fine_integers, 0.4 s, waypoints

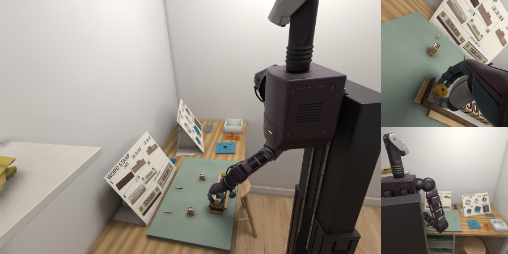R 292 -122 63, 0 0 -100, 92 -39 0, 23, tips 5 21 103, 20 56 105, 4 58 105, -8 34 49, -18 33 44. Base. Camera 324 618 835, 6 -89 -45, -99 -1 -11
29228,-12203,6271,26125,17381,-13,2312,460,2109,10347,2019,5592,10530,351,5770,10526,-798,3392,4913,-1789,3348,4385,0,0,0

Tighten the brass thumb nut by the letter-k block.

29257,-12373,6379,18908,25093,-11,3053,1128,1833,10472,2019,6092,10531,451,6070,10526,-795,3290,5325,-1789,3248,4785,-7,4,2
